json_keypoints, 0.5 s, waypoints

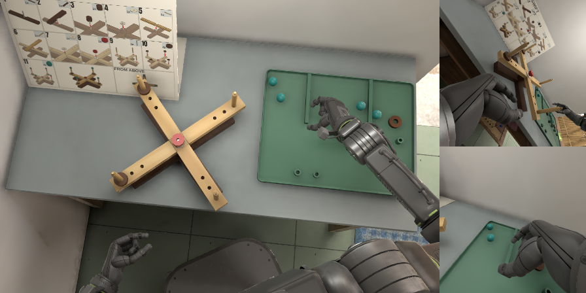R 408 -387 94, 27 39 -88, 82 -58 0, 31, tips 13 9 105, 13 69 105, 5 37 62, -8 34 55, -18 33 50. L 287 110 107, 1 -100 1, -91 0 41, 8, tips 12 -25 105, 13 -54 106, 6 -37 62, -8 -33 55, -18 -33 50. Base. Camera 186 -37 1130, 23 -10 -97, -40 -92 0
{"right": {"points": [375.7, -433.5, 199.9, 387.2, -372.3, 94.2, 429.0, -401.7, 94.1], "thumb": [12.9, 9.3, 104.7], "index": [12.7, 68.9, 105.5], "middle": [5.5, 37.0, 61.9], "ring": [-8.0, 33.5, 55.2], "little": [-17.8, 32.7, 50.0]}, "left": {"points": [286.2, 229.7, 105.7, 274.3, 109.7, 112.8, 299.6, 109.7, 101.4], "thumb": [12.3, -24.9, 104.6], "index": [12.6, -53.6, 105.8], "middle": [5.6, -37.0, 62.3], "ring": [-8.4, -33.4, 55.0], "little": [-17.9, -32.6, 49.8]}, "base": [0.0, 0.0, 0.000]}

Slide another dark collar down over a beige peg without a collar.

{"right": {"points": [354.9, -521.5, 163.9, 381.8, -466.4, 57.6, 414.7, -505.1, 58.0], "index": [12.7, 69.1, 105.5], "middle": [5.5, 37.0, 62.0], "ring": [-8.3, 33.4, 55.1], "little": [-18.0, 33.2, 49.3]}, "left": {"points": [286.1, 229.4, 105.4, 274.1, 109.4, 112.9, 300.0, 109.5, 101.2], "thumb": [12.2, -24.9, 104.6], "index": [12.1, -53.8, 105.8], "middle": [5.6, -37.0, 61.8], "ring": [-8.5, -33.4, 55.1], "little": [-17.6, -32.6, 49.9]}, "base": [0.0, -0.1, 0.000]}
